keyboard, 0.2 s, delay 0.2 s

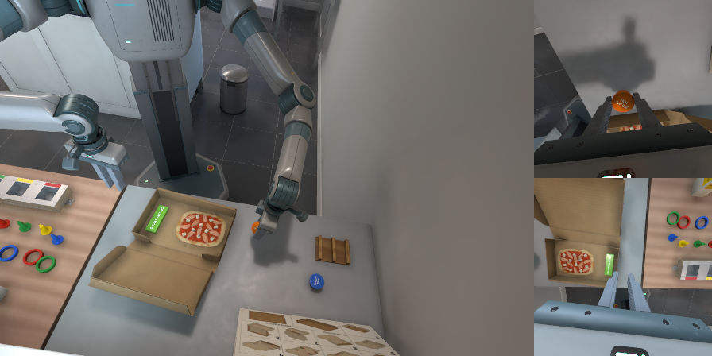R -350 705 457, 0 100 0, -97 0 24, 22. L 83 879 427, -17 99 4, -24 0 -97, 49. Base. Camera 1757, 10 80 59, 99 -12 0

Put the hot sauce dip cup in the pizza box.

L> x3
